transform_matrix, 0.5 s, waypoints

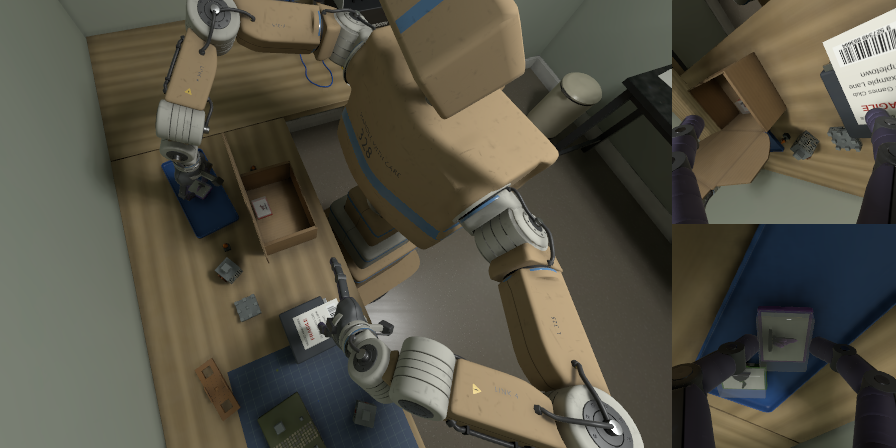R 491 -270 44, 9 -15 -98, 86 52 0, 39, tips 0 -28 146, 0 28 146. L 352 184 173, -8 -60 -80, 55 64 -53, 126, tips 0 75 146, 0 -74 147. Base. Camera 440 237 828, -27 -26 -93, -85 52 10
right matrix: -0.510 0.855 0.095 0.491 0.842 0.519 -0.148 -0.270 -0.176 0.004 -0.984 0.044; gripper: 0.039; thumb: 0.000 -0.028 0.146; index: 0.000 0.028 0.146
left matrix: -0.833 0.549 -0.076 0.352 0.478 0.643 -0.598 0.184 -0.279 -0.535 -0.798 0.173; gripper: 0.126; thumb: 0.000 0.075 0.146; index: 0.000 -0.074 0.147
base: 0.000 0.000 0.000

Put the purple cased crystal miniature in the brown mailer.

right matrix: -0.662 0.741 0.113 0.482 0.732 0.671 -0.119 -0.301 -0.164 0.004 -0.986 0.160; gripper: 0.024; thumb: 0.000 -0.018 0.143; index: 0.000 0.013 0.142
left matrix: -0.832 0.549 -0.075 0.352 0.478 0.643 -0.599 0.184 -0.281 -0.534 -0.797 0.173
